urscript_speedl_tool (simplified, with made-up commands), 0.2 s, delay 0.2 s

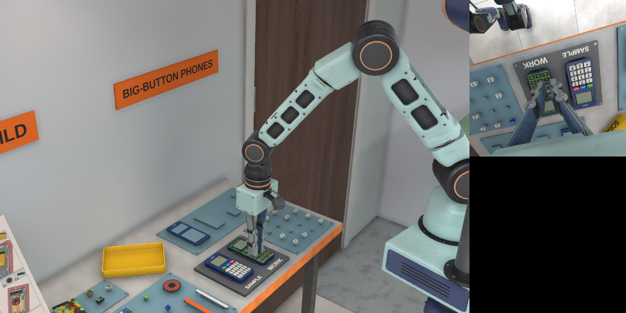R 56 849 1195, 0 100 0, -62 0 -78, 12. Base. Camera 898, 0 44 90, 100 0 0

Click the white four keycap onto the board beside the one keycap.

speedl(in_tool([0.002, 0.000, 0.029, 0.00, 0.00, 0.00]), a=5)
rq_move(255)
set_base([0.000, 0.000, 0.00])
